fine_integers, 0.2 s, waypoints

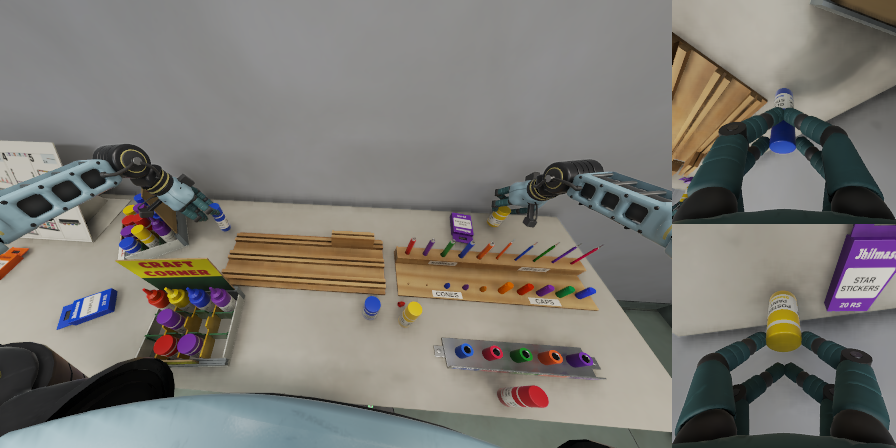R 674 -429 98, 48 -4 -87, 9 100 0, 31, tips 19 -23 130, 19 23 131, -19 7 126, -19 -6 126. L 497 441 116, 27 -23 -94, 65 76 0, 0, tips 18 6 131, 19 -6 132, -19 -23 131, -19 21 131. Base. Camera 129 12 597, 62 9 -78, 15 -99 0
67413,-42888,9815,1212,26333,-292,3059,1862,-2334,13044,1857,2345,13075,-1857,675,12608,-1857,-605,12625,49724,44139,11554,9785,26258,-1721,0,1829,576,13105,1857,-639,13150,-1857,-2305,13098,-1857,2053,13086,0,0,0

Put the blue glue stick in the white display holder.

67231,-42521,10985,824,26469,-353,1567,1861,-1001,12660,1857,263,12364,-1857,272,12435,-1857,-176,12371,49678,43844,12579,9783,26254,-1721,0,1829,231,12968,1857,-17,12864,-1857,-1811,12940,-1857,1551,12939,-7,7,1
